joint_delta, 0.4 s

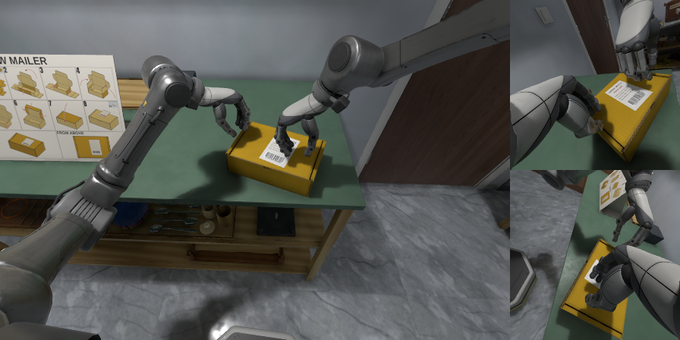R joints 112 44 -129 95 -26 30 132, 572 -44 130, -16 -17 -97, 26 94 -21, 33, tips 15 26 134, 24 75 136, 7 75 136, -11 75 131. L joints 36 30 -17 112 61 -82 9, 646 119 121, -5 -29 -96, -72 67 -17, 17, tips 16 -34 134, 25 -67 135, 6 -67 135, -12 -68 131. Torso joints 626. Base. Camera 134 10 561, 64 8 -76, 12 -99 0

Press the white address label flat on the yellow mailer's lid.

R500501500501500500500501t500500499i500500500m500500500 L500500499502499499502500t500500500i500500500m500501500r500500500 B500500500
